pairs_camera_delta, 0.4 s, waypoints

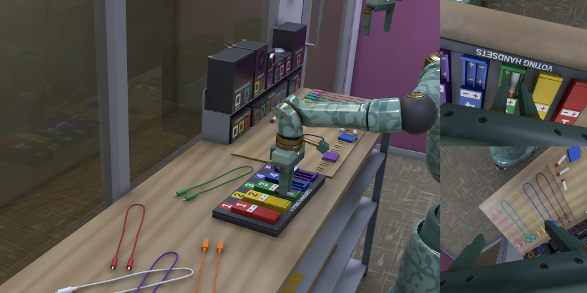R 556 -414 2105, -4 92 40, -76 23 -61, 110. L 169 109 1534, -4 91 40, -48 34 -81, 19. Base. Camera 1555, 4 -91 -40

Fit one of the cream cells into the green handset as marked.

R: position x=+0 y=+1 z=+0 rotation rx=+0.2 ry=-0.1 rz=-0.2 | L: position x=+8 y=-5 z=+11 rotation rx=-0.3 ry=+0.4 rz=+0.3 | base forward=+0 left=+0 turn_left=+0.0
